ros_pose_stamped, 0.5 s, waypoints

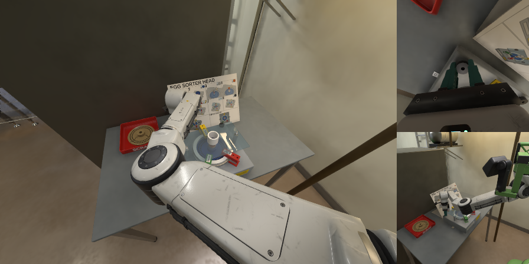R 944 -7 911, 0 0 -100, 55 -84 0, 27. Base. Camera 509 154 1444, 57 -35 -75, -52 -85 0
pose: {position: {x: 0.9441, y: -0.0069, z: 0.9108}, orientation: {x: 0.958, y: 0.287, z: 0.001, w: 0.001}}
gripper: {position: 0.0267}
base: {forward: 0.0000, left: 0.0000, turn_left: 0.000}

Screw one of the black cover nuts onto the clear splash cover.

pose: {position: {x: 0.9270, y: -0.0025, z: 1.0020}, orientation: {x: 0.937, y: 0.350, z: -0.001, w: 0.000}}
gripper: {position: 0.0000}
